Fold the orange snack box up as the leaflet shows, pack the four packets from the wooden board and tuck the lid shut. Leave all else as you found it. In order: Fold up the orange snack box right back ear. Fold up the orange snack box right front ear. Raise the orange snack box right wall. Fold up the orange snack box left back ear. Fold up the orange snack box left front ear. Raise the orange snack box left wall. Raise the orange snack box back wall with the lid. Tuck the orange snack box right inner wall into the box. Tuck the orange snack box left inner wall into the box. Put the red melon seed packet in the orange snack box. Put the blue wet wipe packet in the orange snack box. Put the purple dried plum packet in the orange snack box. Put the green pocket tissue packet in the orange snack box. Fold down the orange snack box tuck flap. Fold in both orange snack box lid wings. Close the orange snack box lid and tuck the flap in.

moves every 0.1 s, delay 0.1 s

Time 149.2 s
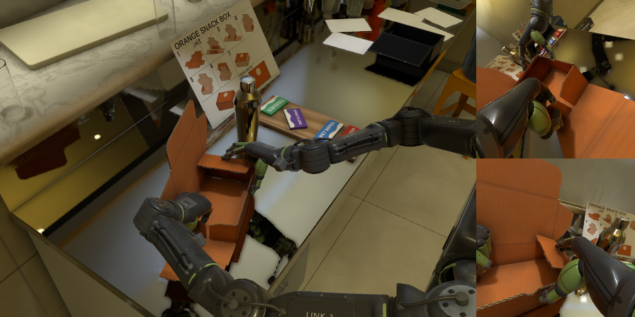C542 R502704464444583499444462574096t516488622i524606624m506608625r490540566l479539560e613676477 L476714431501598522440518422000t518467608i519451607m506454559r490457556l478458551e503667346

R492503498502493492500m501496501
R492504498502495488500
R492505497503496487500
R492506497503496487500m500495502
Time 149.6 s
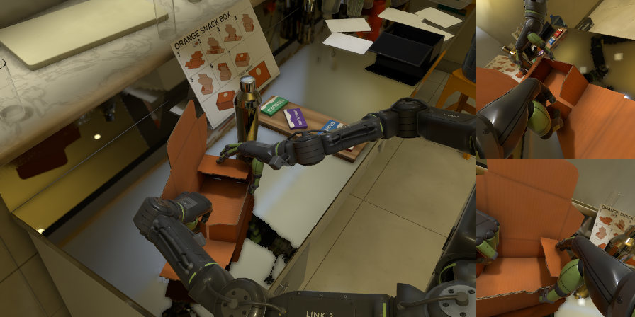C542 R500705463454589497432467566096t515488622i524606624m507608624r490540566l478539560e609670479 L476714431501598521440518422000t518467608i519451607m506454559r490457556l478458551e503666346

R492506495504495486500
R492506495505494486500m499495502
R492506495504493488500m499494501
R493507495502493488500
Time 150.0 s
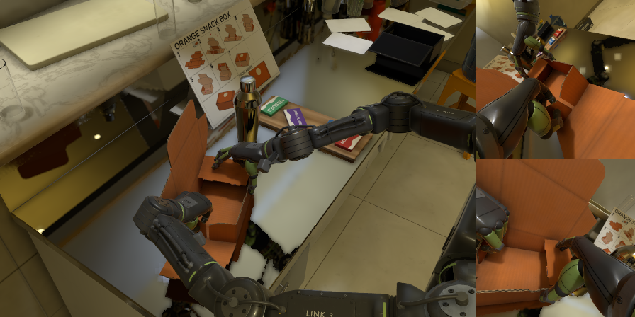C542 R498706462471596502423476559096t514489622i524606624m507607625r490540566l478539560e602665477 L476714431501598521440518422000t518467608i519451608m506454559r490457556l478458551e503666346

R494508497500495487500
R494509499498497486500
R495509501497499487500m500498501
R497507501497501489500t503503501
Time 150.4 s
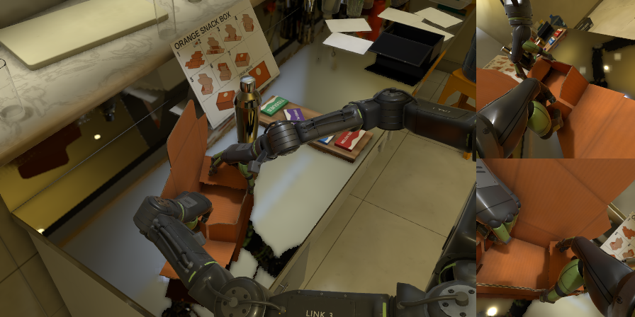C542 R497708461488599501415489552096t514489622i524606624m506604626r490540566l478539560e595660475 L476714431501598521440518422000t518467608i519451607m506454559r490457556l478458551e503666346

R498506502498502491500 L502523494
R498506503498503492500t503503501m499500500
R499506503498504492500m499500500e489493493
R499506504498504492500m499501500
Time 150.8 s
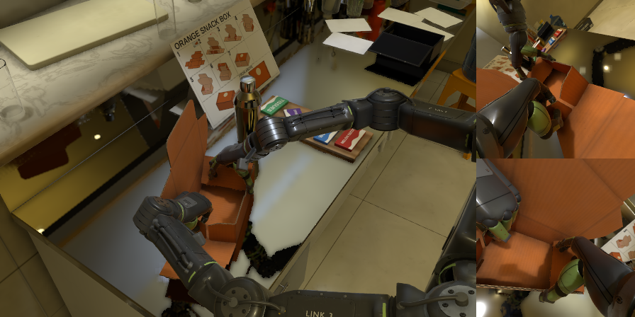C542 R497710462501600498416502554096t515489622i524606624m507604626r490540566l478539560e590659472 L476714431501598521440518422000t518467608i519451607m506454559r490457556l478458551e503666346

R499506505498504492500
R500506505498505492500m498500500
R500505505499505493500m498500500
R500504505499505495500
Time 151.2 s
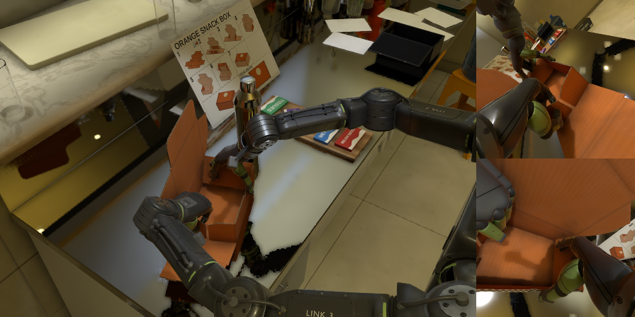C542 R498711463512599495420513558096t517489622i524606624m507606626r490540566l478539560e586656469 L476714431501598521440518422000t518467608i519451607m506454559r490457556l478458551e503666346

R500503505499505496500
R500503506499504496500t500503501
R499503505499503498500
Rt499504501m498500500
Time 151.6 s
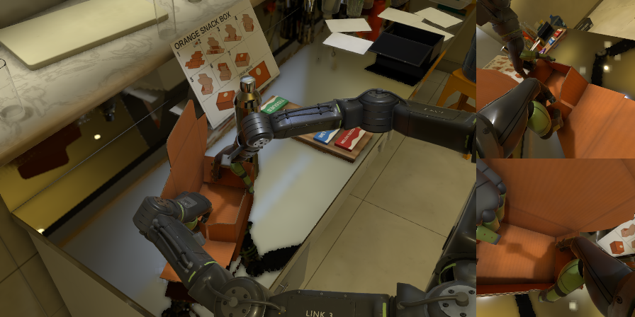C542 R498712464517598493424518562096t517488622i524606624m507606625r490540566l478539560e584656467 L476714431501598521440518422000t518467608i519451607m506454559r490457556l478458551e503666346

R499502503500501499500t498505501
hold
hold
Rm498501500
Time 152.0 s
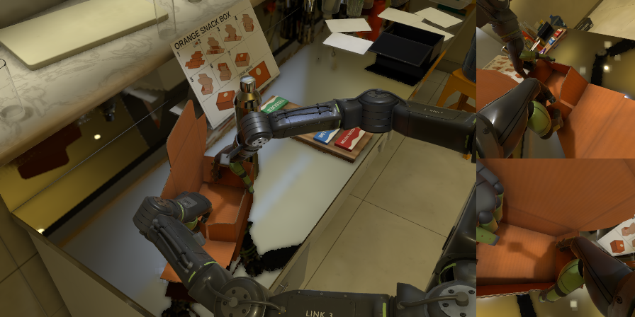C542 R498712464517598492424519563096t516489623i524606624m506606625r490540566l478539560e584656467 L476714431501598521440518422000t518467608i519451607m506454559r490457556l478458551e503666346

hold
Rt499504501
hold
Rt498504501
hold
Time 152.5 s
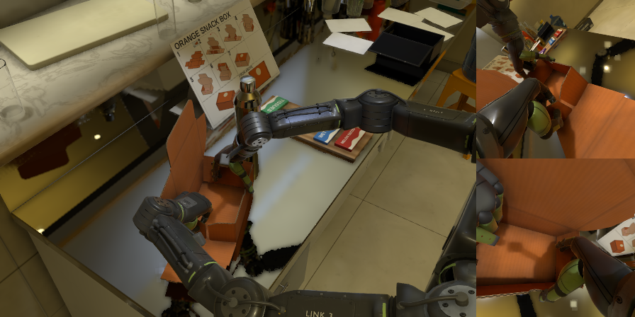C542 R498712464517598492424519563096t515489622i524606624m506606625r490540566l478539560e584656467 L476714431502598521440518422000t518467608i519451607m506454559r490457556l478458551e503666346

Rm498501499
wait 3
Rt500504500
Rt500503500m499500500
hold
hold
